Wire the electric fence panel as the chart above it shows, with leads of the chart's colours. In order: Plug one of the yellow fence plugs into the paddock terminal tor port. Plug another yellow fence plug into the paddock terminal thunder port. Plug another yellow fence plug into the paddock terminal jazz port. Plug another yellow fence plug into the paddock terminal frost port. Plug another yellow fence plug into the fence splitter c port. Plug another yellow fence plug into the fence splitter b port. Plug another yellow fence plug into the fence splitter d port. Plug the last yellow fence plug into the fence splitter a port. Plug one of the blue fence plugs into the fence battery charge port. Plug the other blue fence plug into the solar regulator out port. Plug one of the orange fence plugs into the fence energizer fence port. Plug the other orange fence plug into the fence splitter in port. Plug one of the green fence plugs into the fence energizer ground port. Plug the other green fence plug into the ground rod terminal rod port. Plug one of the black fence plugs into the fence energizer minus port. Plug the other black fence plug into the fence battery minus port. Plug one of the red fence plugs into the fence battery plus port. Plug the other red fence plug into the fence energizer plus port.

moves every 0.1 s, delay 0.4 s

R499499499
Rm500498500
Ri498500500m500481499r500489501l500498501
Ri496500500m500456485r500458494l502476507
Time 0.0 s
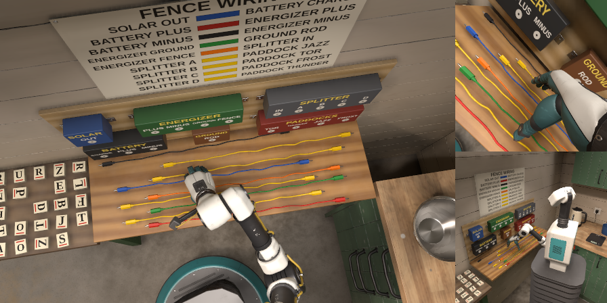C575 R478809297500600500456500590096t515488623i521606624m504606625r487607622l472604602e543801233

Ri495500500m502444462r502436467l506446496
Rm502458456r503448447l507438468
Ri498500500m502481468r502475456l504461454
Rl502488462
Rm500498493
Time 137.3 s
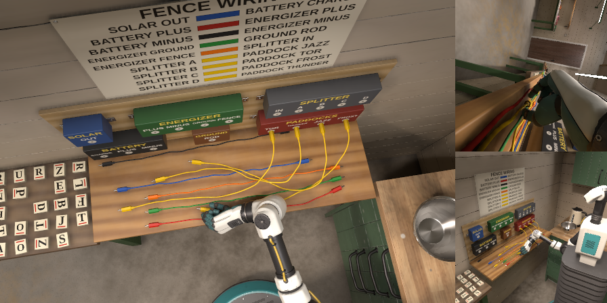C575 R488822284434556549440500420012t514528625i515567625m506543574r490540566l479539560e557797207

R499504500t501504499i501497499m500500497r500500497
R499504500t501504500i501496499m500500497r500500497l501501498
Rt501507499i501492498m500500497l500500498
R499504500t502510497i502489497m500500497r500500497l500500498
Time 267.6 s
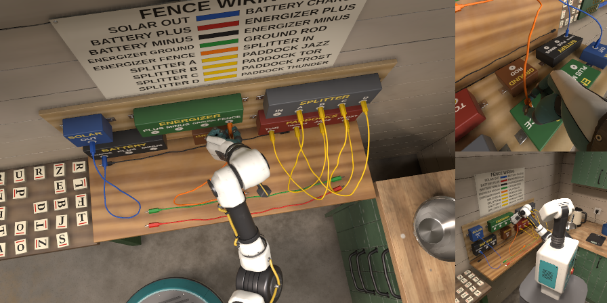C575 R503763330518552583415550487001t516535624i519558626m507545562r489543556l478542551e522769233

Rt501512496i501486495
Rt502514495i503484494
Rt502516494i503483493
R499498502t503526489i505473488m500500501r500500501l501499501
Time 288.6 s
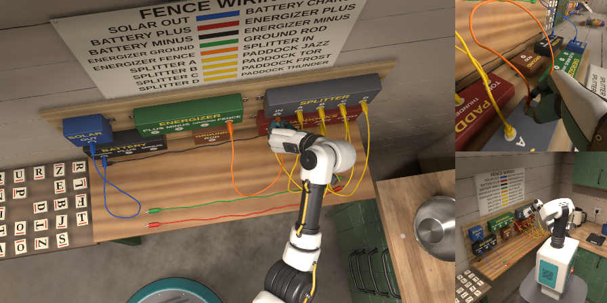C575 R536763336491556583407525473001t515536624i516559626m507545562r490543556l478542551e538750233

Rt502521492i504479492
Rt501521492
Rt501520492
hold
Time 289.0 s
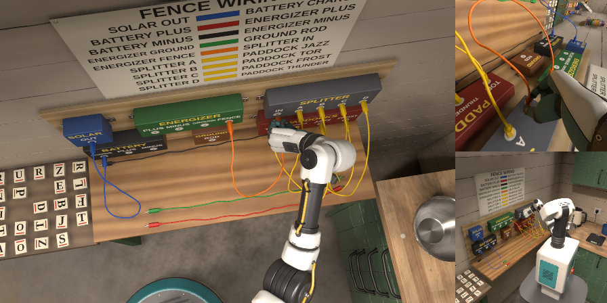C575 R536763336491556583407525473000t516536624i516558626m507545562r490543556l478542551e538749233

hold
Rt502519493i496478490
hold
Rt504519493
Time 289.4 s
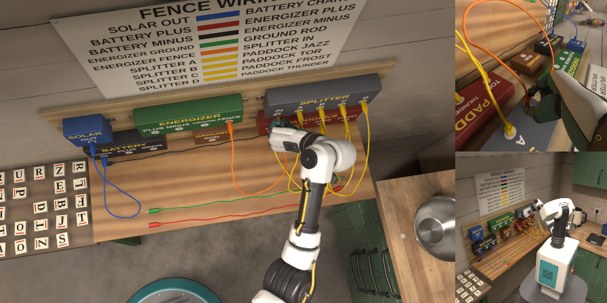C575 R537762336492555583407526474000t515537624i524558627m507545562r490543556l478542551e538749233

hold
hold
hold
Rt505520492i500478490
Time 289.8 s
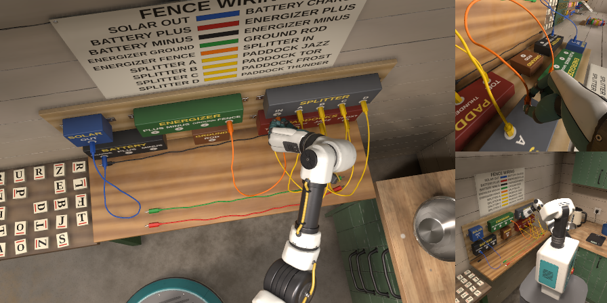C575 R537762336492555583407526474000t515537624i520558627m507545562r490543556l478542551e538749233

hold
R497499502t506529487i504471485m500500501
R498498506t505536481i508465481
R498498509t504537481
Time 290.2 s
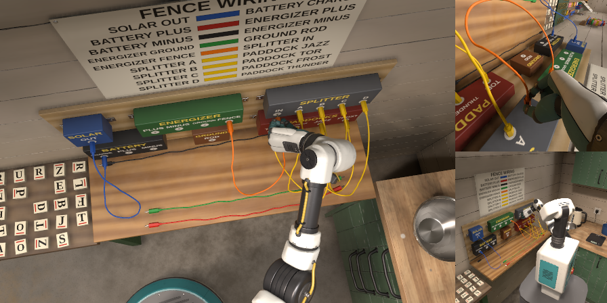C575 R537762336492555583407526474000t516537624i518558626m507545562r490543556l478542551e538749233

R498499511i508465480
R498499510t502536481
R498499511
R498500511t499534481i508463479
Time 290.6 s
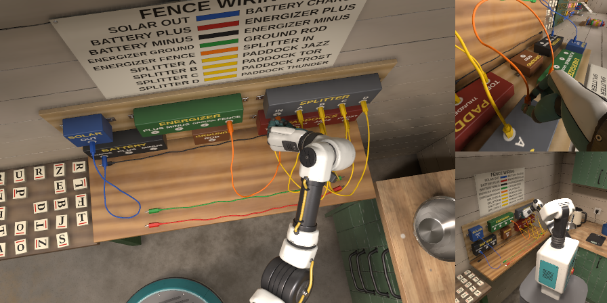C575 R536762338491556582407525473000t520537624i516558626m507545563r490543556l478542551e536749235

hold
hold
R497500508
hold
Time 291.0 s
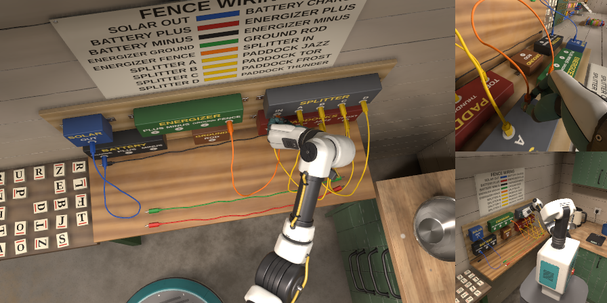C575 R536762339491556582407525473000t523539623i516559626m507545563r490543556l478542551e533747238

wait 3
R497500506t498519492i504477491
R498500503t500502499i501498499
R498501502t500498500i500502500
R498501502t500496500i500504500
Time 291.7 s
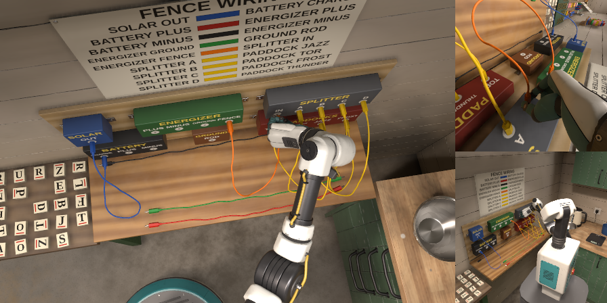C575 R536762339491556582407525473000t523540623i515560626m507545563r490543556l478542551e532747239

R497500500t498491500i499508499m500500502r500499502l500499501
Rt494489501r500499504l500498504
Rt493491501i499504500m500499507r500497504l501497504
Rt495496501i500499500m500499504r500499506l501498505
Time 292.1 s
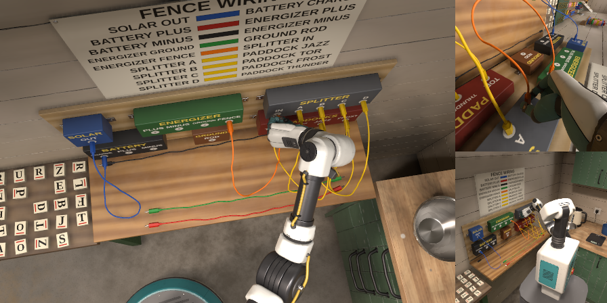C575 R536763340491556583407525473002t523537623i516562626m507545563r490543556l478542551e534748237

R500497497t496499500i500498500m500497505r500499503l501500503
Rt498500500m500499504r500500502l500500503
Rr500500502l500500503
Rl500500502
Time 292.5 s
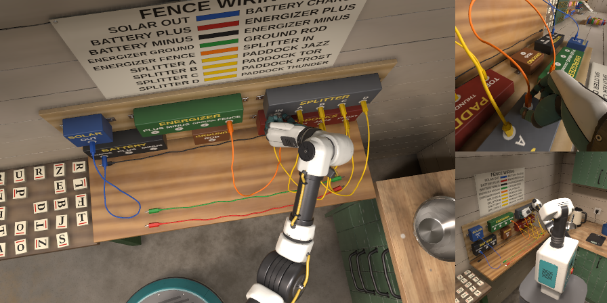C575 R536763339492555583407526473014t517527624i515568626m507544569r490540562l478539556e534749237

Rm500501502r500500502
Rr500500502l501500501
hold
R499498497m499501501
hold
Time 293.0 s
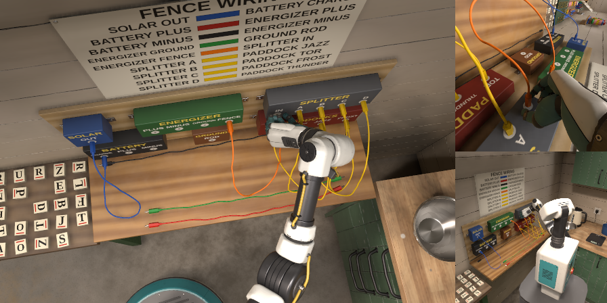C575 R536763339492555583407525473013t515527624i515567625m507543573r490540564l478539559e535748236

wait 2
R500498491500503500500
R501498485499506499500
R502498481499507499500
R501498482499506500500
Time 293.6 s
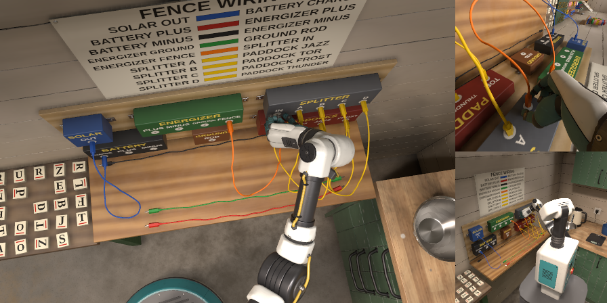C575 R536763339492555583407525473014t515527624i515567625m506544574r490540566l479539560e535749236

R500498488499504500500
hold
hold
hold
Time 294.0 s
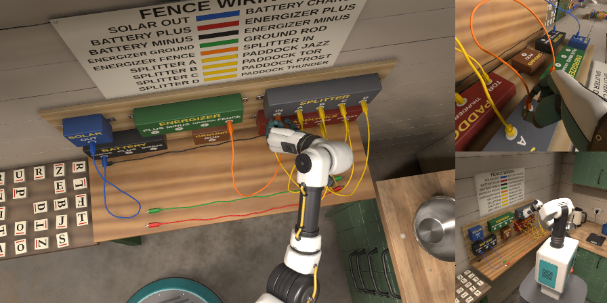C575 R537763333500557582405526482014t515527624i515567625m506544574r490540566l479539560e544750226

R498499499
hold
hold
R499499499
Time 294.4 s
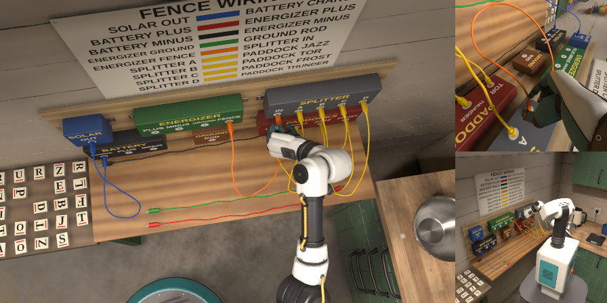C575 R537763332501557582405526483014t515527624i515567625m506544574r490540566l479539560e546750225

hold
R498500499
R498499499
Rt500504500i500495500
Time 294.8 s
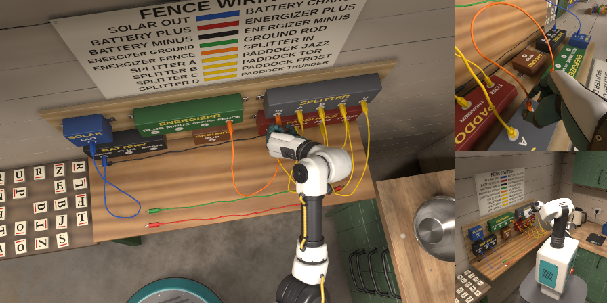C575 R537763332501557582405526483014t515527624i515567625m506544574r490540566l479539560e546750225

hold
Rt500504500i500494500
Rt500504500i501494500
Ri501494500
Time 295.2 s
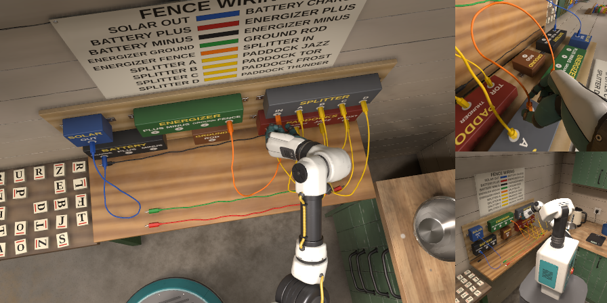C575 R537763332501557582405526483013t515527624i515567626m506544574r490540566l479539560e545750225

Rt500503500i501494500
Rt500504500
Ri500500499
Rt500504500
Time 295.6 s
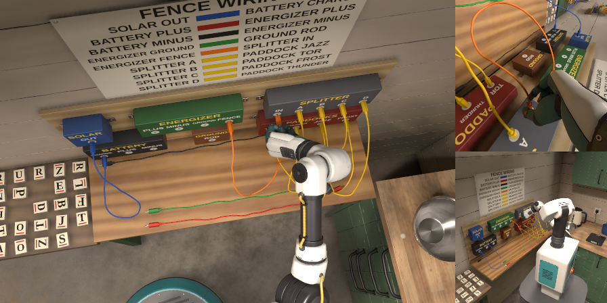C575 R537763332501557582405526483004t515533624i516559626m506544574r490540566l479539560e545750225

Rt500502499i501494498
Rt500505498i501489498m500500498r500500498l500500498
R499498499t500505498i501490498m500500497r500500497
Rt500507498l500500497
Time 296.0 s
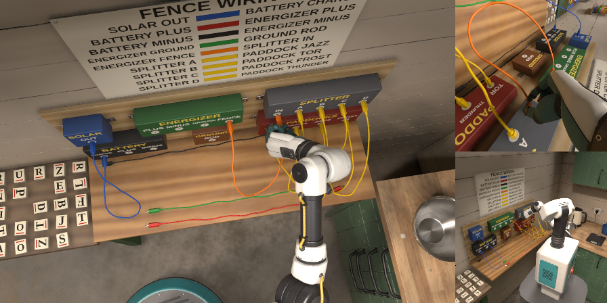C575 R537763332501557582405526483000t515535624i516558625m506544574r490540566l479539560e545750225

Rt501510497i502491497m500500497r500500497
Ri502489496m501500497r500500497l501501498
Rt501511497i502488496m501500497l501501498
Rt501510497m500500497r500500497l501501498
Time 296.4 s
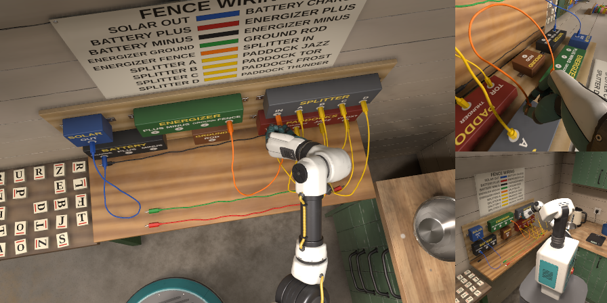C575 R537763332501557582405526483000t515536624i516554625m506544572r490540563l479539558e545750225

Rm500500497l500500498
hold
Rt501511497m500500497r500501498l500500498
R499498501
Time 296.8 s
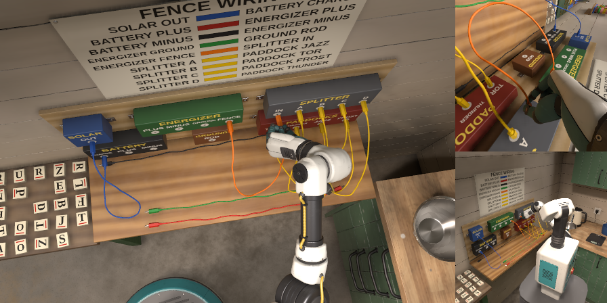C575 R537763332501557582405526483000t515536624i517553626m506544568r490540560l479540555e545750225

R499497503
R499497505i502487495m500501498r499501499l500501499
R498497507
R497498510
R497499513t501511496i501489496r500501499l500501499
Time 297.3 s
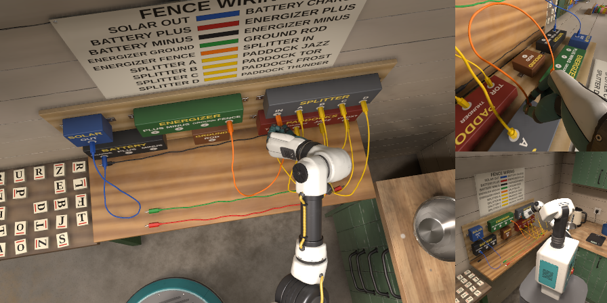C575 R537763332501557582405526482000t515537624i517553626m506544564r490541557l479540552e545751225

R497499514
hold
hold
hold
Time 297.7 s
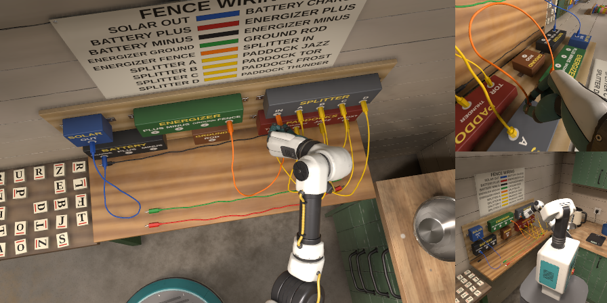C575 R537763333500558581405526482000t515537624i518551625m506545563r490542557l478541552e542751228

R497498515
R496498516
hold
hold
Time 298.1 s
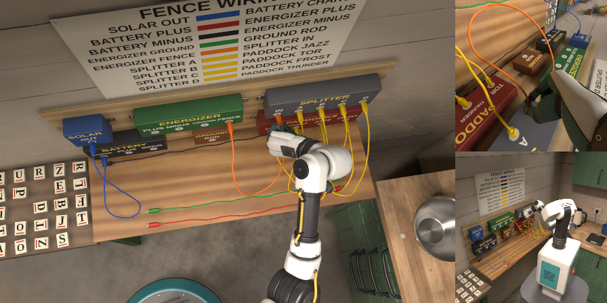C575 R537763333501559581405526482000t515536624i517551625m506545563r490542556l478542551e541751230

hold
R497498510
R497498503
R497498501
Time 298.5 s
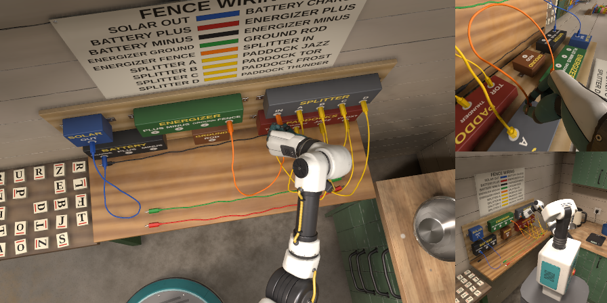C575 R537763333501559581405526482000t515536624i517550625m506545563r490542556l478542551e540751231

R496497502
R495497505
R495497509
R495497511
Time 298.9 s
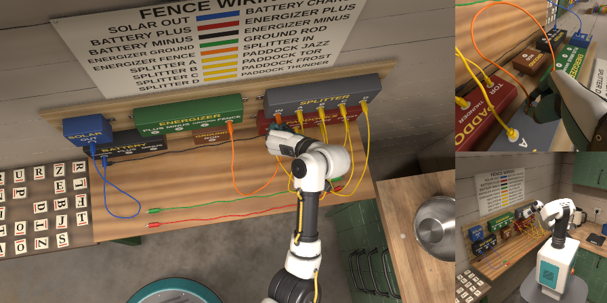C575 R537763334501558582405526482000t514536624i517551625m506545563r490542556l478542551e542751228

R495497513
hold
hold
hold
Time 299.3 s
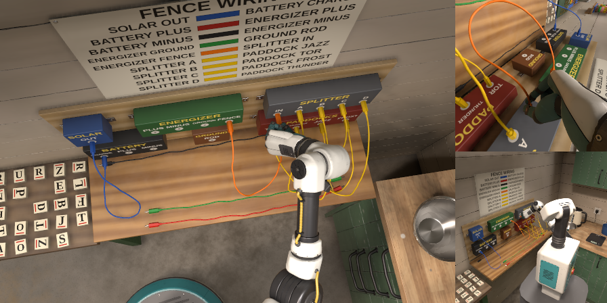C575 R536763334501558581405526482000t515536624i517551625m506545563r490542556l478542551e541752229

hold
hold
hold
hold
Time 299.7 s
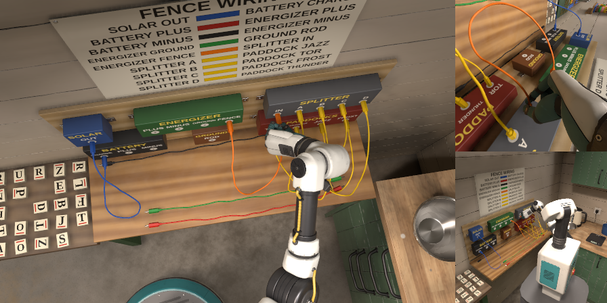C575 R536763334501558581405526482000t515536624i517551625m506545563r490542556l478542551e540752230

R497498506
R498498500t500511497i501491497r500501500
R498498498t501510497i501492497
R497497498t501509498
R497496497
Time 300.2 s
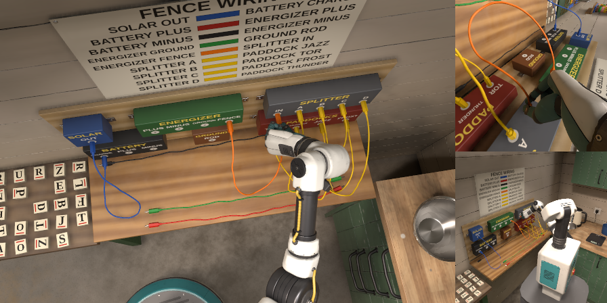C575 R536763334501558581405526482000t515536624i517551625m506545563r490542556l478542551e541752229

R498497497i501492497
R498497497
hold
Rt501508498i501493498m500500501r500500501l501499501
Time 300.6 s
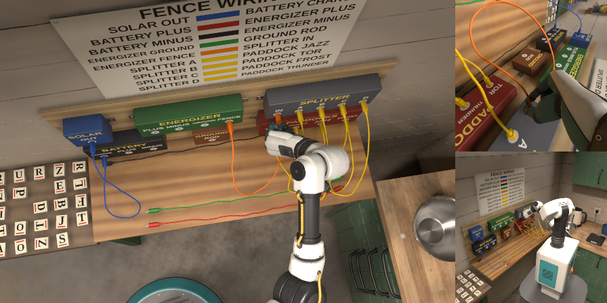C575 R536763333501557582405526483000t515536624i517552625m506545563r490543556l478542551e544751226

Rt501509497
Ri501492497
hold
hold
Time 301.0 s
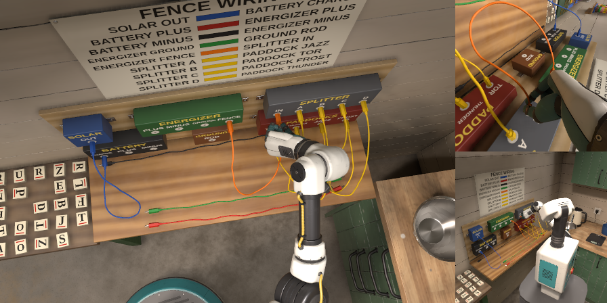C575 R536763333501557582405526483000t514536625i516552626m506545563r490543556l478542551e545751225

R499497498t501505499i500497499m500499503r500499502l500500501
R499497499t501497500i499507500m500500506r500499504l500499503
Rt501492500i499514500m500500506r500499504l501498506
Rt501491500i499514500m500500506r500499503l500498505
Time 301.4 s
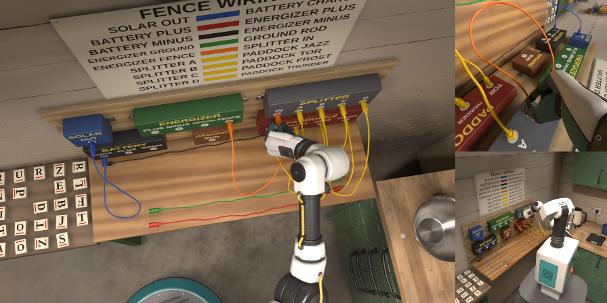C575 R536763333501557582405526483000t514536624i517552625m506545564r490543557l479541552e545751225

Rm500500502r500500502l500499504
R498497498t500498500i499503500m500500502r500500502l500500502
R494485490500499500500m500500502r500500502
R487473480499497500500r500500502l501500501
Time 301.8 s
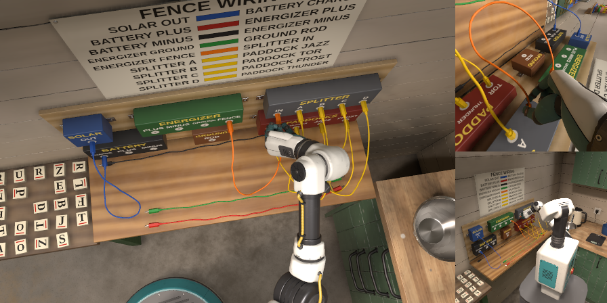C575 R536763333501557582405526483009t515530624i516563626m506545570r490542561l479539557e544751226

R476467474498493501500
R466469474497489501500m500499501r500499502
R460478475496487501500
R457487476496487502500
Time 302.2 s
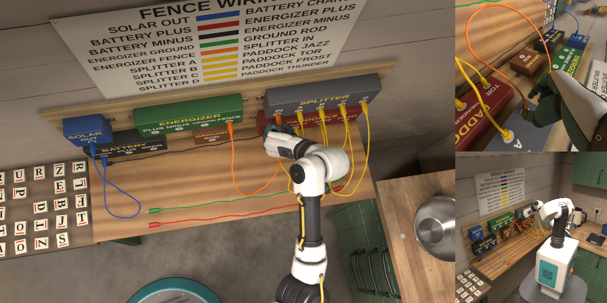C575 R534758330499558582405526481013t515527624i515567626m507544573r490541564l479539559e548748223

R454496476495487502500
R453503476495486502500
R452509476496486502500
R451513475496486503500
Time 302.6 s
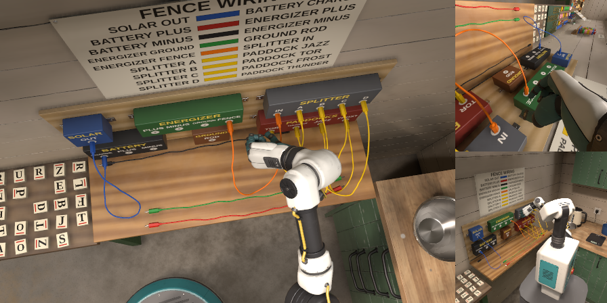C575 R516749317483562577410523462013t515527624i515566626m507543574r490540566l479539559e550745221

R452516475497486503500
R453519475498486503500
R457523476499488503500
R460527475500489503500
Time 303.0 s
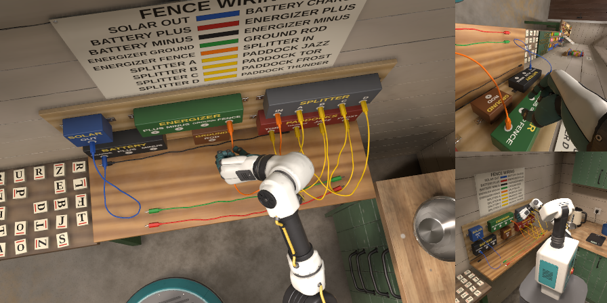C575 R496753307467566568419517444013t515527624i515566626m507543574r490540566l479539560e549749221

R462532475502490504500
R464535475504490504500
R465538475504491504500
R466538475504491504500
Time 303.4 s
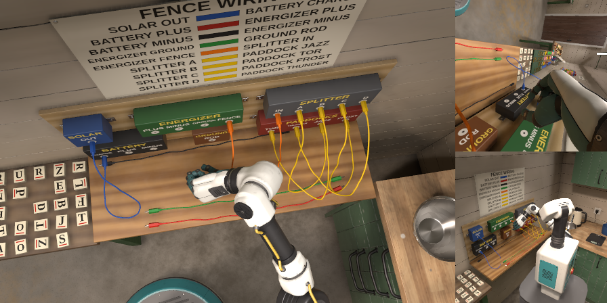C575 R478764296453564560429514430013t515527624i515566626m507543574r490540566l479539560e546756220

R468538478504490504500
R470539482503489504500
R474539488500489504500
R477539493498487504500
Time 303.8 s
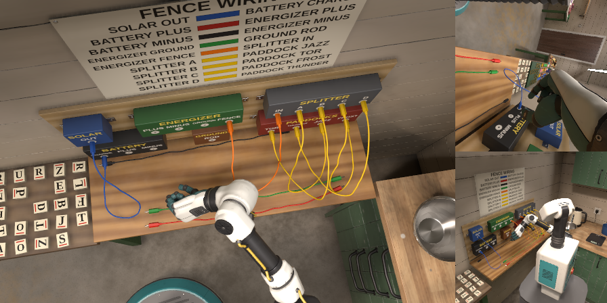C575 R465778286443559558437514424013t515527624i515566626m507543574r490540566l479539560e544767214

R482539500496485503500
R486539507494484502500
R488539511493483502500
R488536511493483502500
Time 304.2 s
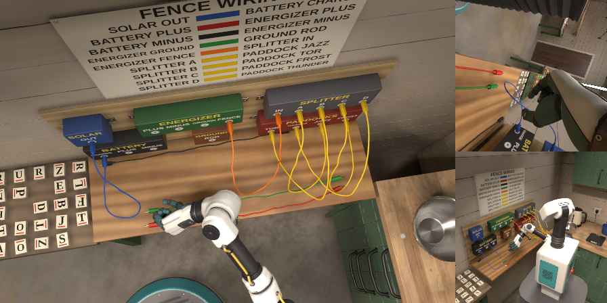C575 R454795280430554547450511414013t515527624i515566626m507543574r490540566l479539560e529784211

R492522506495489501500
hold
hold
hold
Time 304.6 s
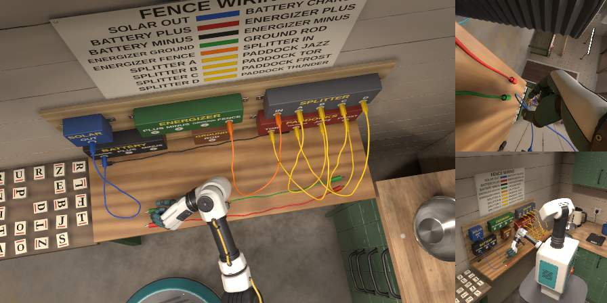C575 R448812283419554524472501404013t515528624i515566626m507543574r490540566l479539560e508790219

hold
R499499500
R499499501
hold
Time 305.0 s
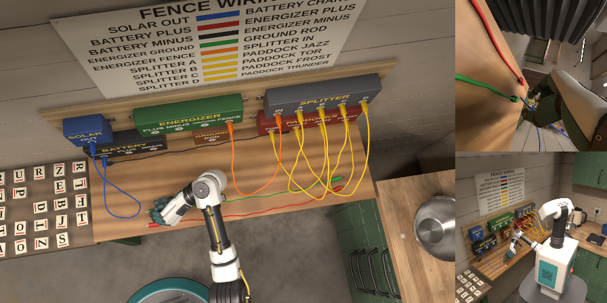C575 R448814283418554520475499403013t515528624i515566626m507543574r490540566l479539560e505790221

hold
hold
R500505499
R500512499
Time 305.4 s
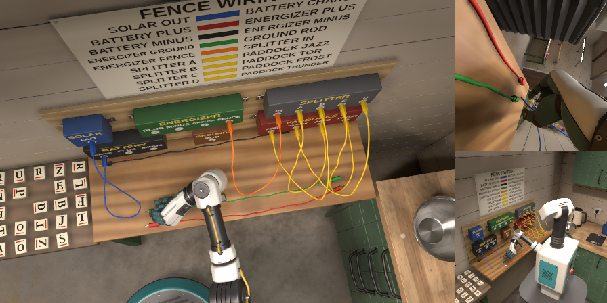C575 R447814284419554520475499403013t515528624i515566626m507543574r490540566l479539560e505790221

R499514499
R499511500
R498506504
R498502508
R498500505
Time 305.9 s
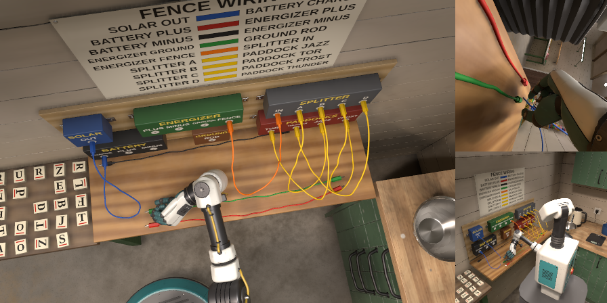C575 R448819284419554520475499403013t515528624i515566626m507543574r490540566l479539560e503791221

R499501499
R500505497
R500507498
R499505498
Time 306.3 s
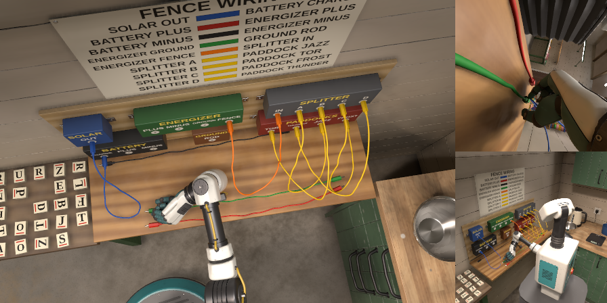C575 R447821286419554520475499403013t515528624i515566626m507543574r490540566l479539560e501790223

Rt501505500i501494500
hold
Ri501494500
Rt501505500i501492500
